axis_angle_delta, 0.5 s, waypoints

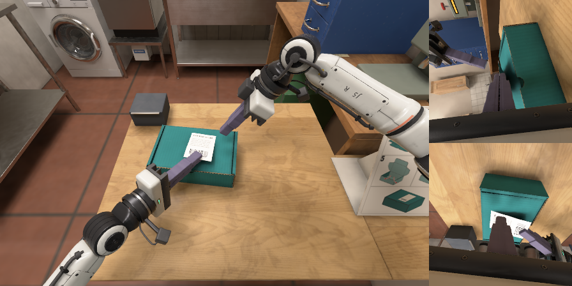R 511 -30 143, 6 49 -87, -99 13 1, 0. L 442 50 108, 78 -60 -18, -14 10 -98, 0. Base. Head 0 52. Camera 146 0 547, 62 0 -78, 0 -100 0

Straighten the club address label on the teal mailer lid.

right position: 1.4 6.7 -3.5; rotation: 0.21 -0.86 -0.46 0.3
left position: 0.0 0.0 -0.9; gripper: 0.0
base: 0.0 0.0 0.0
head: -0.1 0.0
